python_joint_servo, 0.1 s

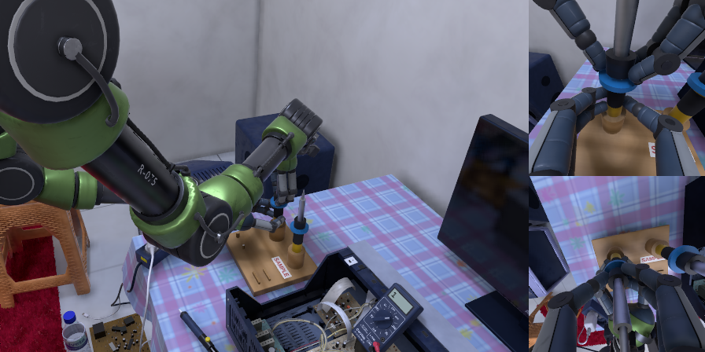R joints -19 25 74 29 -74 128, 626 10 150, 0 -3 -100, -37 -93 3, 18, tips 0 -18 145, 12 14 146, -12 18 146. L joints -16 1 72 88 -38 3, 619 8 91, 91 -22 -34, -23 -97 0, 16, tips 0 15 144, 12 -18 147, -12 -19 146. Torso joints 504. Base. Camera 14 -601 800, 55 61 -57, 76 -65 5
right.servo_j([-0.325, 0.437, 1.299, 0.506, -1.287, 2.234])
right.gripper.move(0.018)
right.move_thumb(0.000, -0.018, 0.145)
right.move_index(0.012, 0.014, 0.146)
right.move_middle(-0.012, 0.018, 0.146)
left.servo_j([-0.272, 0.009, 1.254, 1.538, -0.662, 0.050])
left.gripper.move(0.016)
left.move_thumb(0.000, 0.015, 0.144)
left.move_index(0.012, -0.018, 0.147)
left.move_middle(-0.012, -0.019, 0.146)
torso.move(0.504)
base.move(0.000, 0.000, 0.000)

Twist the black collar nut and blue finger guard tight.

right.servo_j([-0.384, 0.371, 1.397, 0.180, -1.088, 2.822])
right.gripper.move(0.003)
right.move_thumb(0.000, -0.009, 0.141)
right.move_index(0.012, 0.008, 0.144)
right.move_middle(-0.012, 0.009, 0.143)
left.servo_j([-0.271, 0.011, 1.251, 1.541, -0.661, 0.048])
left.gripper.move(0.001)
left.move_thumb(0.000, -0.006, 0.135)
left.move_index(0.012, 0.004, 0.138)
left.move_middle(-0.012, 0.000, 0.139)
